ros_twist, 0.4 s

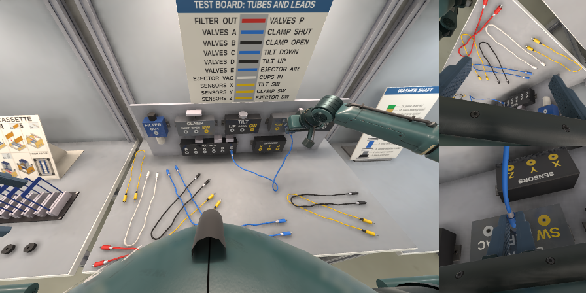R 580 -328 199, 56 0 -83, 0 100 -1, 10. L 265 437 284, 19 -33 -92, 88 47 2, 110. Base. Head -3 45. Camera 109 -4 591, 71 -4 -71, -5 -100 0

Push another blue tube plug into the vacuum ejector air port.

right_twist: {linear: {x: 0.038, y: -0.001, z: 0.005}, angular: {x: 0.00, y: -0.06, z: -0.01}}
right_gripper: {position: 0.000}
left_twist: {linear: {x: 0.000, y: 0.000, z: 0.000}, angular: {x: 0.00, y: 0.00, z: 0.00}}
left_gripper: {position: 0.110}
cmd_vel: {linear: {x: -0.001, y: 0.000}, angular: {z: -0.002}}
head: {pan: 0.00, tilt: 0.00}
